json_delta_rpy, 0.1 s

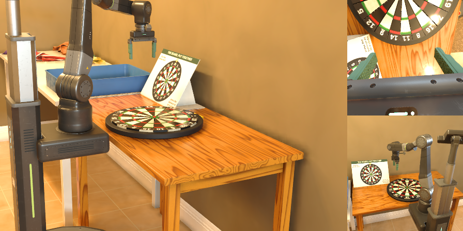R 461 185 308, 0 0 -100, -100 0 0, 110. Base. Camera -535 -2010 700, 45 85 -28, 88 -47 2

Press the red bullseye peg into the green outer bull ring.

{}
